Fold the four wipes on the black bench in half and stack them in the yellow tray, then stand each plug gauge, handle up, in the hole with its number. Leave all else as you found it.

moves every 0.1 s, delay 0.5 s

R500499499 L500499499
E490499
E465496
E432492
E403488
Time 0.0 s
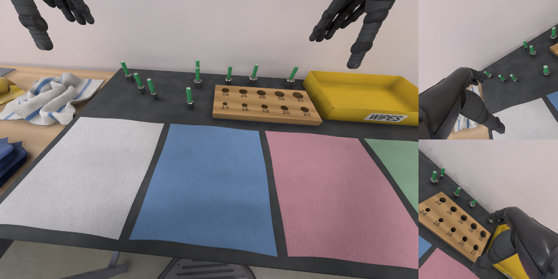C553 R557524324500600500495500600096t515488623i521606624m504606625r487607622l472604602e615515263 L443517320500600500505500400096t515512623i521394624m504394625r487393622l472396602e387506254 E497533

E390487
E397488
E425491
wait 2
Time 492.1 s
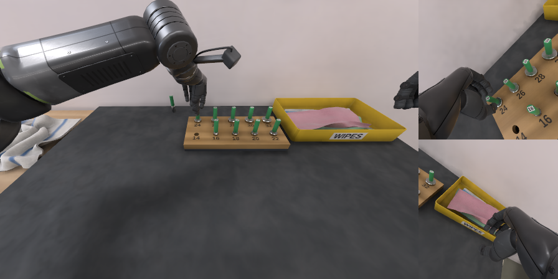C543 R603536313500600500505500600031t515524624i521570625m504570625r487571622l472572609e631536234 L491554347497600504481503402023t515473625i521434625m504434625r487433621l473431609e418521283 E500522

hold
hold
L497498502t500499500i500501500m500501500r500501500l500501500
L493498505499499499500t500495499
L488498509499497499500t500499500
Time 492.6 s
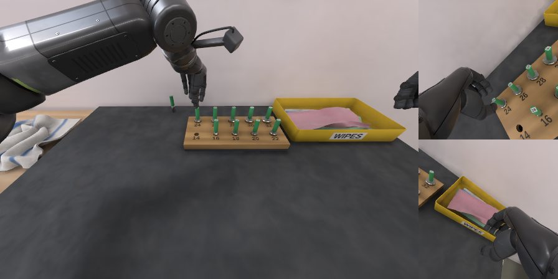C543 R603536313500600500505500600031t515524624i521570625m504570625r487571622l472572609e631536235 L490548347497600504481503402023t515473625i521434625m504434625r487433621l473431609e419519283 E500522

L485498512499496499500l500501500
L484497513499496499500
L483497514498496498500e500500500
L483497513498496498500
L482497514499496499500
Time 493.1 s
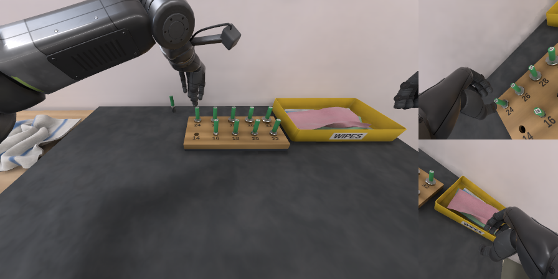C543 R603536313500600500505500600031t515524624i521570625m504570625r487571622l472572609e631536235 L488548349498600503482502402019t515470624i521435625m504435625r487434621l473432609e419519283 E500522

L480499517500496499500
L477501522500495500500
L475503525500495500500
L475503525500495500500
L474502525501495500500
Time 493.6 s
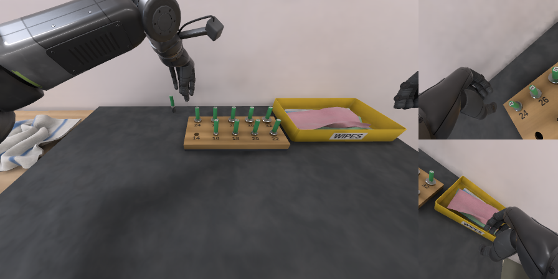C543 R603536313500600500505500600031t515524624i521570625m504570625r487571622l472572609e631536235 L482547355500600500488500401021t515471625i521435625m504435625r487434621l473433609e419520283 E500522

L476503523501495500500
L482505517
L489507509
L494507504
L495508503
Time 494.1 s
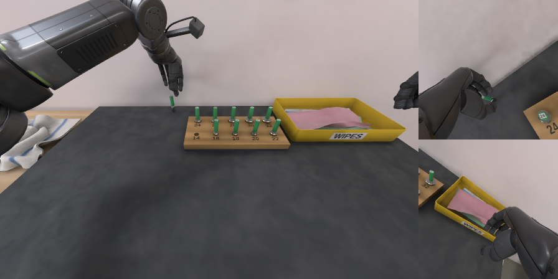C543 R603536313500600500505500600031t515524624i521570625m504570625r487571622l472572609e631536234 L470548368500600499497499400021t515471625i521435625m504435625r487434621l473433609e421522284 E500522

L496508502
L498508500
L499508499
L499509498e499501501
L499509498e499502501
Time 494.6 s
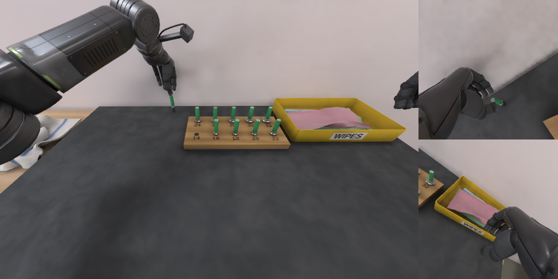C543 R603536312500600500505500600031t515524624i521570625m504570625r487571622l472572609e631536234 L465552373500600500499500400021t515471625i521435625m504435625r487434621l473433609e421524285 E500522

L499508498
L500506499
L499505499
hold
hold
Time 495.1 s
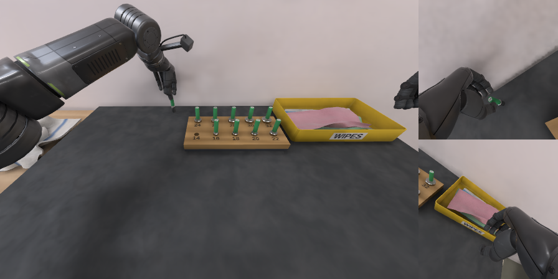C543 R603536312500600500505500600031t515524624i521570625m504570625r487571622l472572609e631536234 L464556374500600500500500400021t515471625i521435625m504435625r487434621l473433609e420526286 E500522

L499499499
hold
hold
L500499498
L500499497500499500500t500497500i500502500m500503500r500502500l500503500
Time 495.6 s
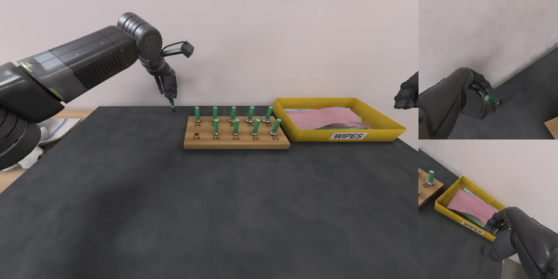C543 R603536312500600500505500600031t515524624i521570625m504570625r487571622l472572609e631536234 L464559374500600500500500400021t515471625i521435625m504435625r487434621l473433609e419528286 E500522

Lt500495500i500504500m500505500r500505500l500506500
Lt500495500m500505500
Lt500495500i500504500m500505500r500505500l500506500
Lt500495500i500504500m500505500r500505500l500506500
Lt500495500i500504500m500505500r500505500l500506500
Lt500500499i500504500m500500499r500505500l500506500
L499499499t500500499i500504500m501500499r500505500
Li500505500r500505500
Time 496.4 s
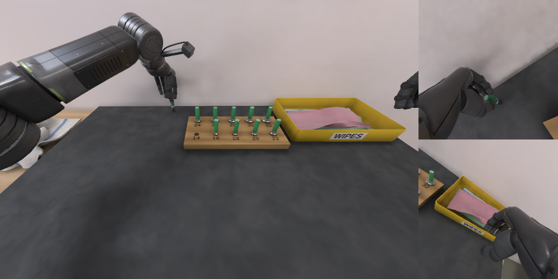C543 R603536312500600500505500600031t515524624i521570625m504570625r487571622l472572609e631536234 L464559373500600500500500400012t515466625i521439625m504440625r487439621l472438609e419527286 E500522

Lt500498500i499500500r500502500l500500499
Lt500493498i500501499m500502499
Lt501489497i500502498m500503499l500499500
Li500504498
Lt500493498
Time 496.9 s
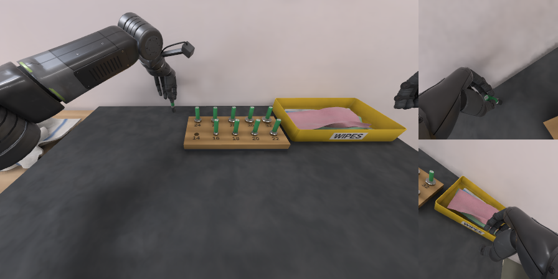C543 R603536312500600500505500600031t515524624i521570625m504570625r487571622l472572609e631536234 L464559373500600500500500400007t515465624i521445625m504442625r487447622l472447610e419527285 E500522

Lt500495498m500504498
hold
Lt500494498
hold
hold
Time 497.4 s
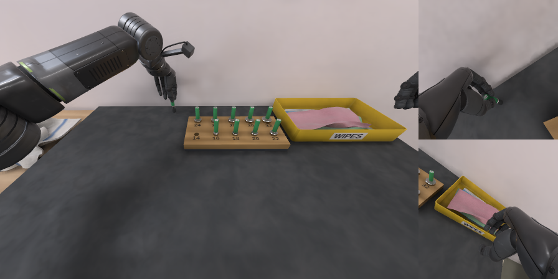C543 R603536312500600500505500600031t515524624i521570625m504570625r487571622l472572609e631536234 L464559373500600500500500400004t516462624i521445625m504441626r487448622l472446609e419527285 E500522

L499497499
L499495499
L499493499
L499492498
L499488498
L499482499
L500478499
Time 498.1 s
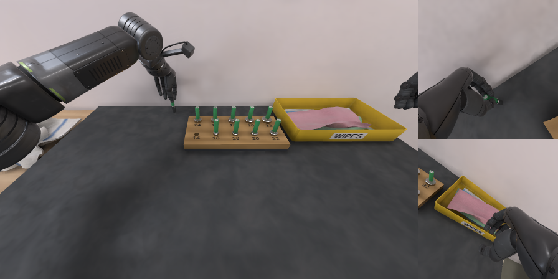C543 R603536312500600500505500600031t515524624i521570625m504570625r487571622l472572609e631536234 L464559374500600500500500400004t516463624i521445625m504442625r487448622l472446609e419527285 E500522

L499479499
L499486499
hold
hold
hold
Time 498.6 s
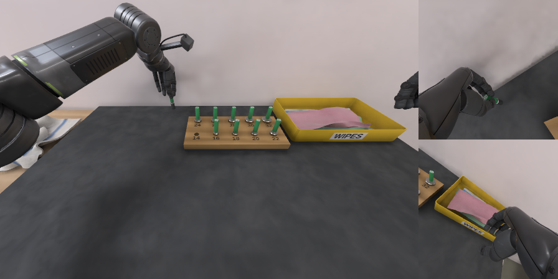C543 R603536312500600500505500600031t515524624i521570625m504570625r487571622l472572609e631536234 L464554373500600500500500400004t516463624i521445625m504442625r487448622l472446609e421525285 E500522

L501498494
L503497489501501500500
L506496483502502501500
L507495479502503502500i500502500e487494493
L508495477502503502500
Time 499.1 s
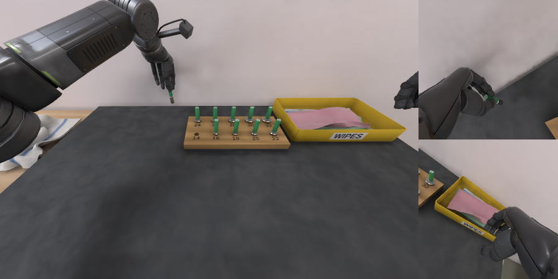C543 R603536312500600500505500600031t515524624i521570625m504570625r487571622l472572609e631536234 L464549374500600500500500400004t516463624i521445625m504442625r487448622l472446609e422523285 E500522

L509495477502503502500
L509496477502502502500
L509496476502502502500
L510497474501503501500
L512497472500504500500
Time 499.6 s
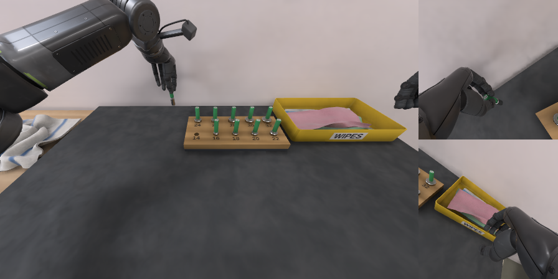C543 R603536312500600500505500600031t515524624i521570625m504570625r487571622l472572609e631536234 L467548366498600503497503400004t516462624i521445625m504442625r487448622l472446609e417521283 E500522

L513497471500505500500
L513497471500505500500e493495494
L513498471500505500500
L513498472499504500500
L515499475499504500500
